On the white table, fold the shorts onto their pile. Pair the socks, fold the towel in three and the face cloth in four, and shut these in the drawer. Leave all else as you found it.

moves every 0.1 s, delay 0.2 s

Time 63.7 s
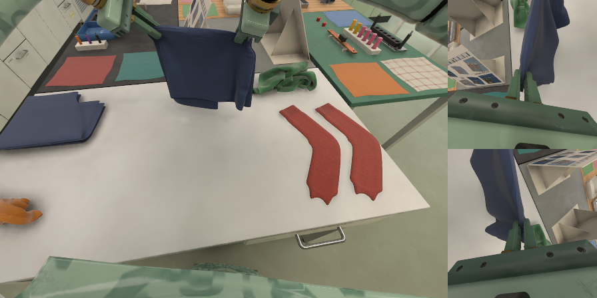C555 R510553379477578558511443581007e581521304 L459553386557571542489557419009e395540303 E505555

hold
hold
hold
hold
hold
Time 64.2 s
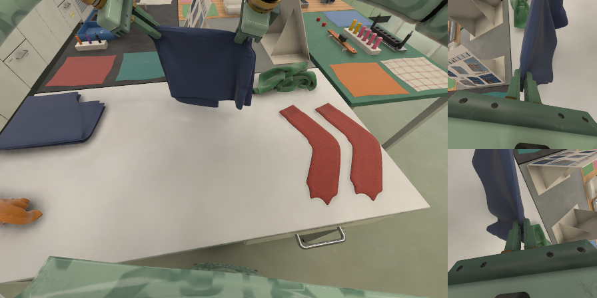C555 R510553379477578558511443581007e581521304 L459553386557571542489557419009e395540303 E505555

hold
hold
hold
hold
hold
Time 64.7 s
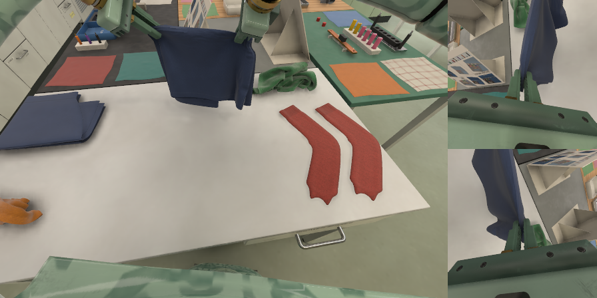C555 R510553379477578558511443581007e581521304 L459553386557571542489557419009e395540303 E505555

hold
hold
hold
hold
B500503501
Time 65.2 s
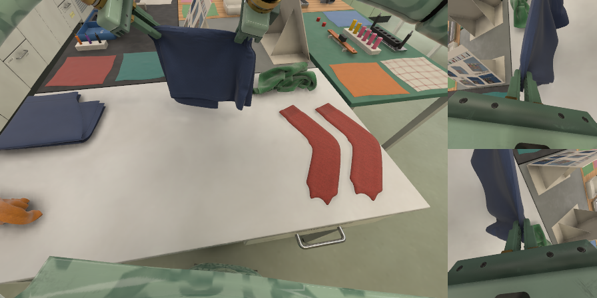C555 R510553379477578558511443581007e581521304 L459553386557571542489557419009e395540303 E505555

B501510504
B501518507
B502526510
B502533513
B503540516
